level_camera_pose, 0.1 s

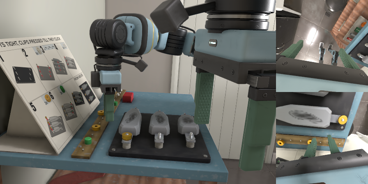R -71 226 620, 0 100 0, 23 0 -97, 34. L 106 121 277, 0 100 0, -16 0 99, 110. Base. Camera 303, 1 25 97, 100 -3 0
R482556405500600500523500403034 L527530319500600500484500599110 B500500500

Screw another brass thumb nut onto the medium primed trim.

R479556409500600500562500422034 L526530319
